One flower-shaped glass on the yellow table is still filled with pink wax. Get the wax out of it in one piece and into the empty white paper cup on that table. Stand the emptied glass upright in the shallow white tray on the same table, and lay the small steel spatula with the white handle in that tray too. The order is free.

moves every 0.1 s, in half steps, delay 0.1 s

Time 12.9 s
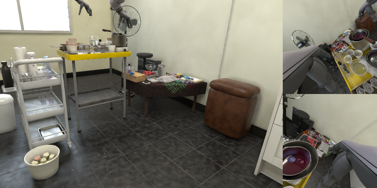C520 R456506712500600500580500560096t515488623i526605624m505606625r484606622l460602603e418419626 L358481749500600500420500440096t515512623i526395624m505394625r484394622l460398603e266421696

hold
B501498501
B505493505
B511487510
B517480515
B523473520
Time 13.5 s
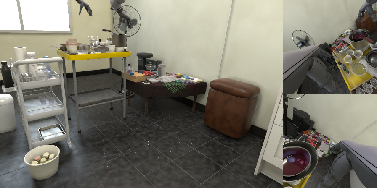C520 R458506713500600500579500561096t515488623i526605624m505606625r484606622l460602603e420419626 L359481749500600500421500439096t515512623i526395624m505394625r484394622l460398603e268421695

B528467525
B533462528
B536458531
B541453535
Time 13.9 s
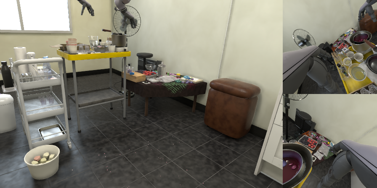C520 R467506716500600500575500566096t515488623i526605624m505606625r484606622l460602603e435419627 L365481746500600500425500434096t515512623i526395624m505394625r484394622l460398603e278421686

B543450538
B545448540
B547446541
B549445542
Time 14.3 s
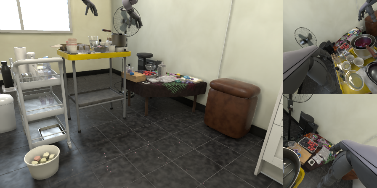C520 R480506723500600500567500574096t515488623i526605624m505606625r484606622l460602603e458419631 L376481742500600500433500426096t515512623i526395624m505394625r484394622l460398603e296421673

B549444542
B548446541
B547447540
B544450538
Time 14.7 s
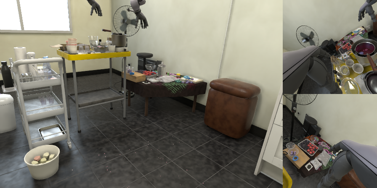C520 R494506733500600500558500582096t515488623i526605624m505606625r484606622l460602603e483419639 L388481739500600500442500418096t515512623i526395624m505394625r484394622l460398603e317421661

B541453536
B537456533
B533460529
B529466526
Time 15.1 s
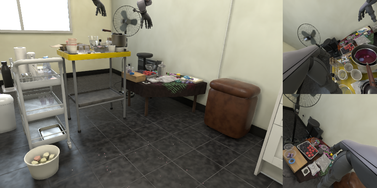C520 R505506743500600500549500587096t515488623i526605624m505606625r484606622l460602603e504419649 L400481738500600500451500413096t515512623i526395624m505394625r484394622l460398603e337421652

B525472522
B519478517
B513484511
B507491506
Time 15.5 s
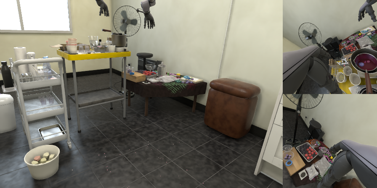C520 R511505750500600500543500590096t515488623i526605624m505606625r484606622l460602603e517419656 L406481738500600500457500410096t515512623i526395624m505394625r484394622l460398603e350421648

hold
hold
hold
hold
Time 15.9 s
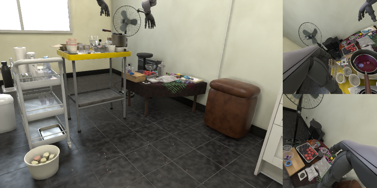C520 R512506751500600500542500591096t515488623i526605624m505606625r484606622l460602603e519419657 L407481738500600500458500409096t515512623i526395624m505394625r484394622l460398603e352421648

hold
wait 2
Lr501507501l500501500
Lr503533498l504518506
Lr505561474l510548499
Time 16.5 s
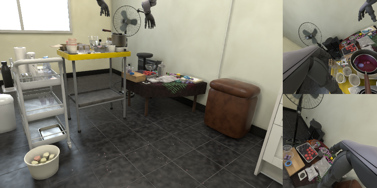C520 R512506751500600500542500591096t515488623i526605624m505606625r484606622l460602603e519419657 L408481738500600500458500409096t515512623i526395624m505394625r484398622l461399604e352421648

Lr504555453l512562474
Lr502531450l508543454
Lr500508472l503517458
hold
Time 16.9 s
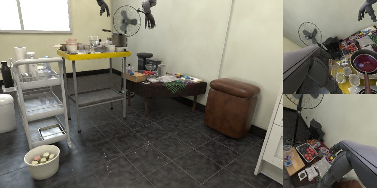C520 R512506751500600500542500591096t515488623i526605624m505606625r484606622l460602603e519419657 L408481738500600500458500409096t515512623i526395624m505394625r489459574l473463572e352421648

Lr500500495
Ll500500498
Rr501494501l500499500
Rr503467498l504482506
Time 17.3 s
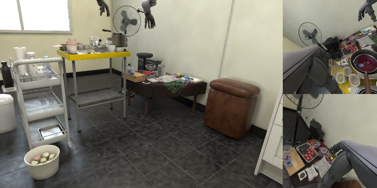C520 R512506751500600500542500591096t515488623i526605624m505606625r484606622l460602603e519419657 L408481738500600500458500409096t515512623i526395624m505394625r489460567l473462560e352421648

Rr505439474l510452499
Rr504444453l512438474
Rr502469449l508457454
Rr500492468l503483458
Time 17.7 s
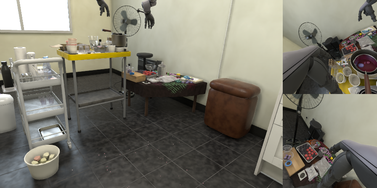C520 R512506751500600500542500591096t515488623i526605624m505606625r489542588l472544593e519419657 L408481738500600500458500409096t515512623i526395624m505394625r489460567l473462560e352421648

Rr500499488
Rr500500496
Rl500500498
R503500502502502501500
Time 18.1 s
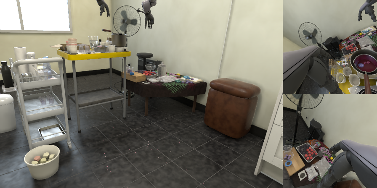C520 R512506751500600500542500591096t515488623i526605624m505606625r489540566l473538560e519419657 L408481738500600500458500409096t515512623i526395624m505394625r489460567l473462560e352421648

R508502506508506503500
R513502510512510504500
R516504512518512506500
R521502519524514508500
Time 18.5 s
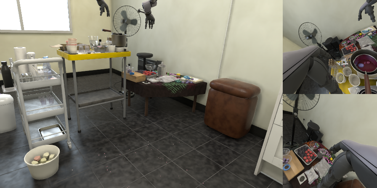C520 R514506753498600506547496588096t515488623i526605624m505606625r489540566l473538560e519420656 L408481738500600500458500409096t515512623i526395624m505394625r489460567l473462560e352421648

R528502519529518512500
R531498522533520516500
R532498520537522521500
R534494519542520525500
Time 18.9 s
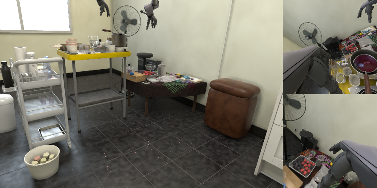C520 R519506758490595528559483579096t515488623i526605624m505606625r489540566l473538560e521425653 L408481738500600500458500409096t515512623i526395624m505394625r489460567l473462560e352421648

R533492513545518527500
R533488506548516530500
R531484499549512535500
R525478494549506541500
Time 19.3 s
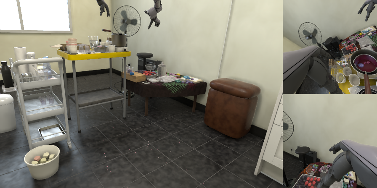C520 R526503762477578558573474564096t515488623i526605624m505606625r489540566l473538560e523432647 L408481738500600500458500409096t515512623i526395624m505394625r489460567l473462560e352421648

R516472490545500546500
R507466485545496550500e507532462
R501462476541492552500e502532461
R494464465537484557500e505532458
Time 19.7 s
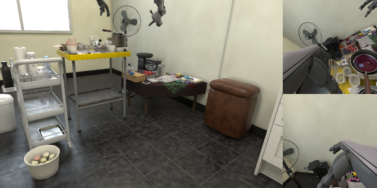C520 R528495760456544578580480556096t515488623i526605624m505606625r489540566l473538560e526439640 L408481738500600500458500409096t515512623i526395624m505394625r489460567l473462560e352421648

R492468455530478559500
R488474447524472560500
R486478441517468559500
R483482434508464557500
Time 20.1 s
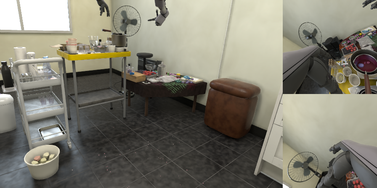C520 R525488750433505574574500567096t515488623i526605624m505606625r489540566l473538560e527445631 L407481738500600500458500409096t515512623i526395624m505394625r489460567l473462560e352421648

R480488428501460557500
R479494426494458556500
R482500425488458551500
R482504422481458546500
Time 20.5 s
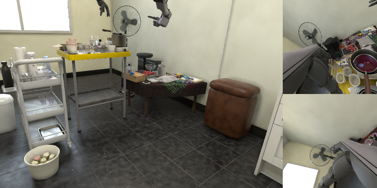C520 R520485735419475553547526584096t515488623i526605624m505606625r489540566l473538560e528450622 L408481738500600500458500409096t515512623i526395624m505394625r489460567l473462560e352421648

R484508424477460543500
R485512425472460539500
R486512431470462535500
R489514436468466531500
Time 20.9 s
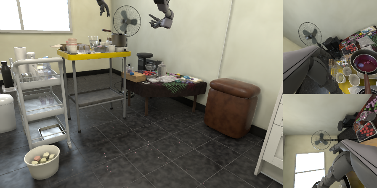C520 R516486718416458535511550586096t515488623i526605624m505606625r489540566l473538560e529453614 L408481738500600500458500409096t515512623i526395624m505394625r489460567l473462560e352421648

R490514441467472525500
R492514445471474521500
R493512451474478517500
R495512461477482513500
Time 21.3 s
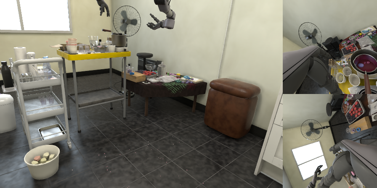C520 R514489704418450528482569570096t515488623i526605624m505606625r489540566l473538560e529455606 L408481738500600500458500409096t515512623i526395624m505394625r489460567l473462560e352421648

R495510468480484510500
R497506478485488506500
R498504486492494504500
R499502492496498502500
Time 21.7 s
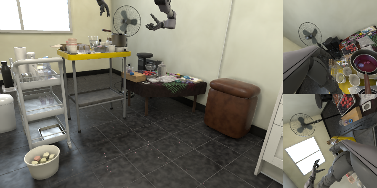C520 R514490699419449528473575560096t515488623i526605624m505606625r489540566l473538560e530456604 L408481738500600500458500409096t515512623i526395624m505394625r489460567l473462560e352421648

hold
hold
hold
R502506501 L500506500
R502520501e502516504 L500518500e500520500
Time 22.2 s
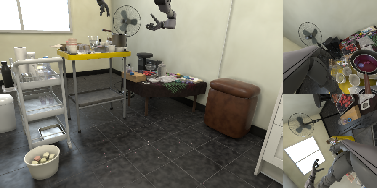C520 R513491699419449528473576560096t515488623i526605624m505606625r489540566l473538560e530456604 L407481738500600500458500409096t515512623i526395624m505394625r489460567l473462560e352422648

R500536500e500534503 L500536500e500536500
R498550499e502544504 L500550500e504550498
R498552499e502540507 L500552500e508554496
R502546501e502542504 L502546501e504548498
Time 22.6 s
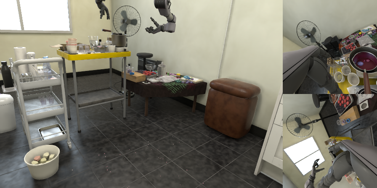C520 R513499699419449528473576559096t515488623i526605624m505606625r489540566l473538560e530461605 L407489738500600500458500409096t515512623i526395624m505394625r489460567l473462560e353428647

R502540501e500542500 L500540500e500542500
R500534500e498544496 L500534500e493532505
R500520500e496536492 L500520500e488516509
Re497520495
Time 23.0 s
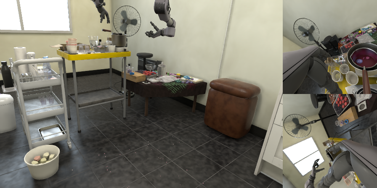C520 R514507699419449528473576560096t515488623i526605624m505606625r489540566l473538560e530470605 L408497738500600500458500409096t515512623i526395624m505394625r489460567l473462560e353437647

hold
hold
hold
Rt500501500i500499500m500499500 L496510492496508499500t500499500i500501500m500501500
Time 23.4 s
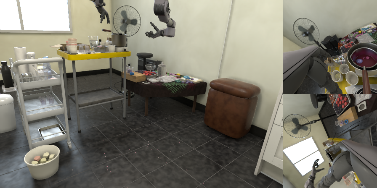C520 R514507699419449528473576560096t515488623i526605624m505606625r489540566l473538560e530472604 L408497738500600500458500409096t515512623i526395624m505394625r489460567l473462560e352437648

Rt500504501i500496501m500496500 L491520485490516500500t500496501i500504501m500504500
Rt500507501i499493501m500492500 L480530480484524500500t500493501i499507501m500508500
Rt500509501i499491501m500490500 L474534475483530499500t500491501i499509501m500510500
Rt500510501i499490500m500489500 L461536472480534500500t500490501i499510500m500511500
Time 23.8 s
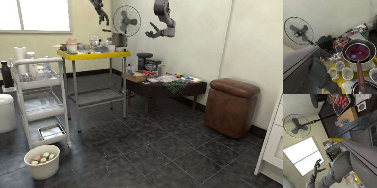C520 R514507699419449528473576560089t515495624i525598626m505599625r489540566l473538560e530472604 L404503733499600491444492417089t515505624i525402626m505401625r489460567l473462560e349432651

Rt500511500i499490500m500489500 L450534473478534498500t500489500i499510500m500511500
Rt500511500i499490500m500489500 L439530478480536497500t500492500i499506500m500506500
Rt500504500i500499500m500498500 L433528478482536496500t500489500i500504500m500505499r500500498l500500499
Rt500518499i499491500m500491499r500500498l500500498 L437530476487538497500t500499500i500500499m500501500r500500499l500500499
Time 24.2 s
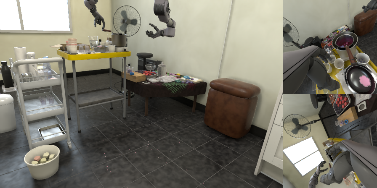C520 R514507699419449528473576560065t515507624i524587626m505587625r489540566l473538560e530472604 L392509728497597478425483436068t515494624i524411626m505411625r489460566l473462560e346423657

Rt500502500i500499500m500498500r500499500l500500499 L448536469490538497500t500498500i500503500m500504500l500501500
Rt500502500i500497500m500496500r500500501l500500501 L466546463492538494500t500490499i500505500m500506500l500500499
Ri500500499r500500501l500500501 L479552456495540491500t501474497i499512500m500513498r500500498l500500498
Ri500499500 L498558450496540489500t500498500i500501500m500501500r500500501l500500501
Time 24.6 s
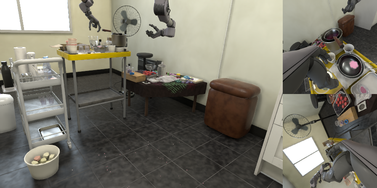C520 R514507699419449528473576560058t515511625i524584626m505583625r489540566l473538560e530472604 L384518720494596473410483459050t515482624i524417625m505418625r489460565l473462558e349429656

L509560446499540489500t500509501m500496501l500500501
L522564443499538489500
L529562444500536487500t500508500
L539560447498536486500
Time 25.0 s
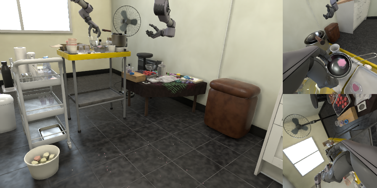C520 R514507699419449528473576560058t515511625i524583626m505583625r489540566l473538560e530472604 L386529710495596474402490483060t515490625i524415625m505415625r489460566l473463559e355439653

L541552451500534487500
R500500500 L535538461500526490500
L523524474499516494500
L509510489
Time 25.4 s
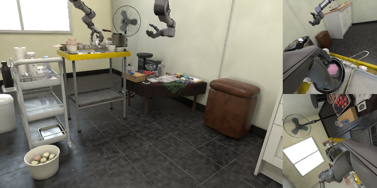C520 R514507699419449528473576560058t515511625i524583626m505583625r489540566l473538560e530472604 L394539701498597474400499505062t515492624i524415625m505415625r489460566l473463559e365452649

L502504497500502497500
hold
L500500500500500500500
L500500500
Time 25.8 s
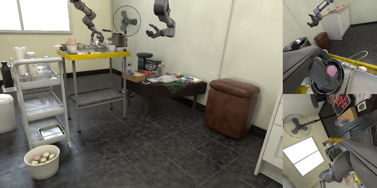C520 R514507699419449528473576560058t515511625i524583626m505583625r489540566l473538560e530472604 L395540700499597474400501506062t515492624i524415625m505415625r489460566l473463559e365452649

hold
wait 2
L505508507500496500500
L510516516500494500500
L517528526500490500500
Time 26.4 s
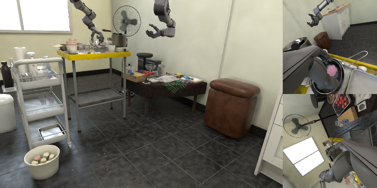C520 R514507699419449528473576560058t515511625i524583626m505583625r489540566l473538560e530472604 L395541700499597474400500505062t515492624i524415625m505415625r489460566l473463559e366452649

L521536532500488500500
L517540526500488500500
L510540516
L502534507
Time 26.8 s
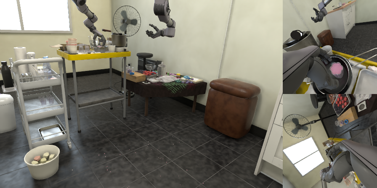C520 R514507699419449528473576560058t515511625i524583626m505583625r489540566l473538560e530472604 L399547706501596474400501497062t515492624i524415625m505415625r489460566l473463559e375458654

L502526501
L500514500
L500506500
hold
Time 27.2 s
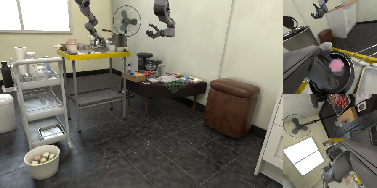C520 R514507699419449528473576560058t515511625i524583626m505583625r489540566l473538560e530472604 L399553707501597474400500496062t515492624i524415625m505415625r489460566l473463559e380460657

hold
Lt500501500i500498500m500499500
Lt500505500i500495500m500495500
Lt500508500i501492500m500492500
Lt500509500i501492500m500491500
hold
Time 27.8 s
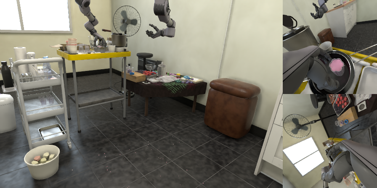C520 R514507699419449528473576560058t515511625i524583626m505583625r489540566l473538560e530472604 L399553707501597474400500496070t515496625i524411626m505410626r489460566l473463559e380460657

L500500500500498500500
Lt500505499i500499500m500495499
Lt500506499m500494499
Lt500507499m500493499
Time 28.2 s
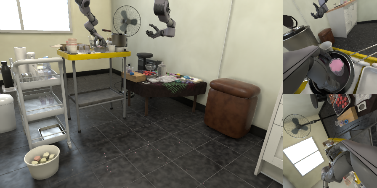C520 R514507699419449528473576560058t515511625i524583626m505583625r489540566l473538560e530472604 L399553707501597474400500495076t515498625i525405626m505408625r489460566l473463559e380460657

hold
Lt500508499m500492499
Lt500509499m500491499
Lt500510498
Lt500511498m500490499
L502500501500494500500
L502500504500488500500t500512498m500489499
L501500508500480500500t500513498m500488499
L503500510500476500500t500514498
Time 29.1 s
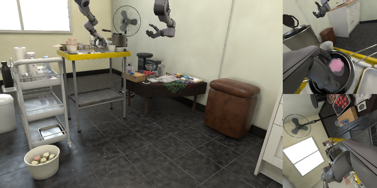C520 R514507699419449528473576560058t515511625i524583626m505583625r489540566l473538560e530472604 L399553707503597474401500490077t515498625i525405626m505408625r489460566l473463559e379460656

L504500511500474500500t500514497m500487499
L503500510500476500500t500515497
L501500511500476500500t501516496m500487498
L503500510500476500500t501517496m500487498
